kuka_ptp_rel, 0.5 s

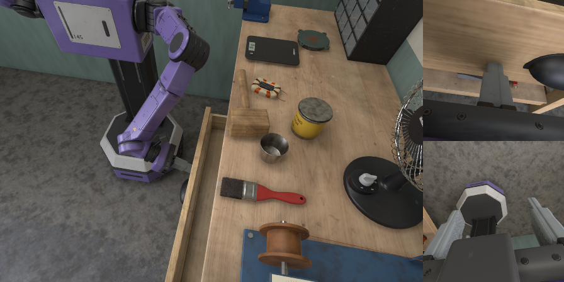R joints 140 43 60 97 88 114 -171, 480 -201 1028, 0 0 -100, 0 -100 0, 94. L joints 107 35 32 98 -73 -119 15, 483 428 744, 1 89 -46, 100 -1 0, 0. Torso joints 620. Camera 886 530 1476, -59 -5 -81, -15 99 5

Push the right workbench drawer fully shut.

R: PTP_REL {A1 0.01, A2 0.13, A3 -0.01, A4 0.13, A5 -0.02, A6 -0.05, A7 0.03}
L: PTP_REL {A1 -0.05, A2 9.91, A3 -3.80, A4 -4.87, A5 -14.93, A6 6.77, A7 -10.38}
